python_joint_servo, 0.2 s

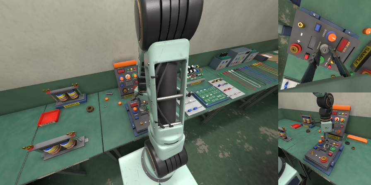R joints 0 17 -13 131 7 33 34, 371 -72 94, -1 0 -100, 79 62 -1, 34. Torso joints 324. Base. Camera -5 105 681, 64 -26 -72, -37 -93 0
arm.servo_j([0.008, 0.298, -0.219, 2.294, 0.116, 0.568, 0.586])
arm.gripper.move(0.034)
torso.move(0.324)
base.move(0.000, 0.000, 0.000)

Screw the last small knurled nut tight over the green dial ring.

arm.servo_j([-0.023, 0.262, -0.204, 2.260, 0.084, 0.636, 0.573])
